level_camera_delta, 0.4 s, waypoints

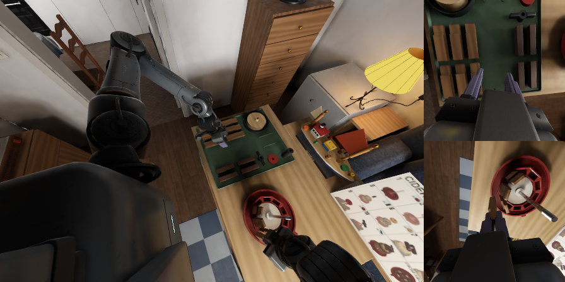R 199 592 -94, -1 100 -1, 72 1 70, 11. L 64 673 335, 39 92 3, 9 -1 -100, 50. Base. Camera 825, 0 90 44, 100 0 0

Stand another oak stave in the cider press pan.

R547518479500444499489 L441548541492474541497 B500500500
